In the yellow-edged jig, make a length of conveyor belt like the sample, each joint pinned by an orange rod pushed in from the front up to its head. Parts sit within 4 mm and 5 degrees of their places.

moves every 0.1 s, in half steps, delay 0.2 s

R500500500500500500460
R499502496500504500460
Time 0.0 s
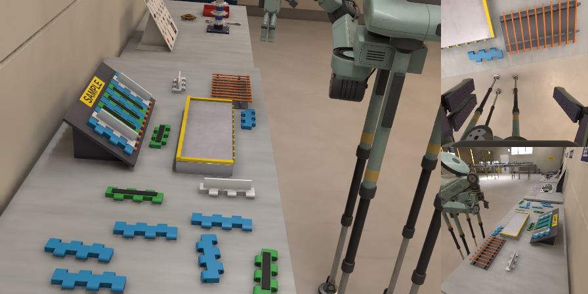C528 R554624697500600500521500598120e626607731

R495508489500512500460e494500501
R489526478500528500460e490504503
R482550465500544500460e490502501
R476572452500560500460e484502502
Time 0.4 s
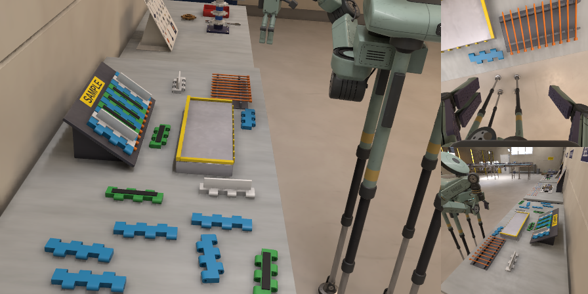C528 R554626696500600500527500596105e626606731

R472586442500570500460e475502503
R470594435498576500465e461510507
R469598433498580502500e453510506
R468594435500580502500e445514507
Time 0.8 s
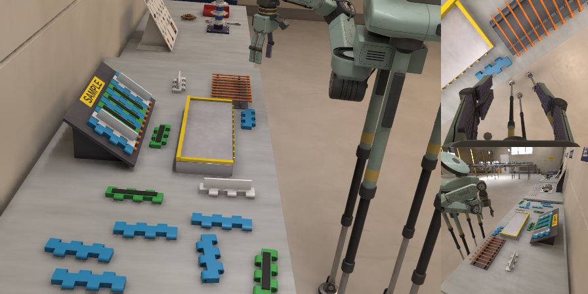C528 R548642685501600501568499574069e622607731

R471598433500582502500e428528506
R472592440498574502500e424542508
R473586446498564502500e431534503
R481572461500546502500e452518498
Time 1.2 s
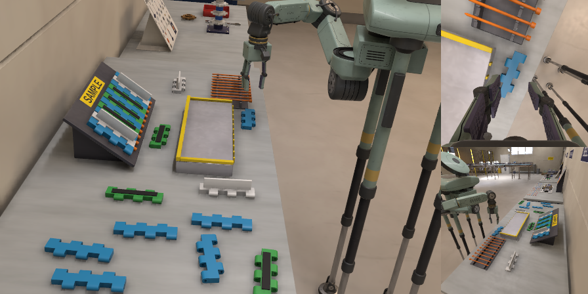C528 R542663671501600501597499523048e609610733

R491556479500524502500
R497534492498510502500
R500514498
hold
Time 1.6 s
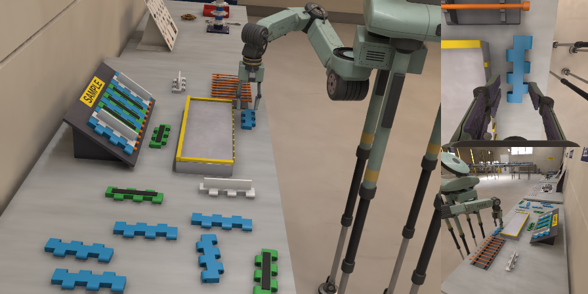C528 R539677664500600500600500495048e598614732

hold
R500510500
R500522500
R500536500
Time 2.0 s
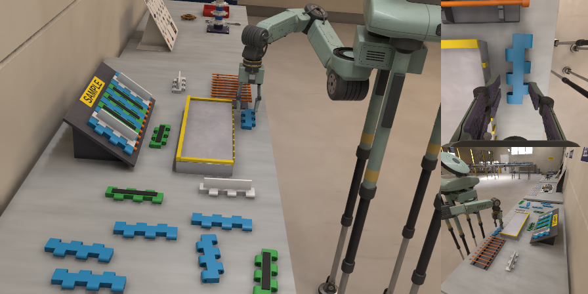C528 R539678664500600500600500494048e598615733

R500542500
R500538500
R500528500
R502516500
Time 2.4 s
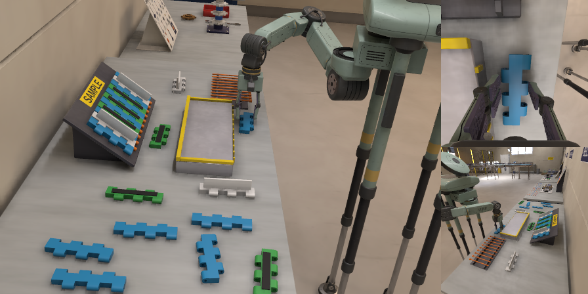C528 R539686664500600500600500495048e597618733

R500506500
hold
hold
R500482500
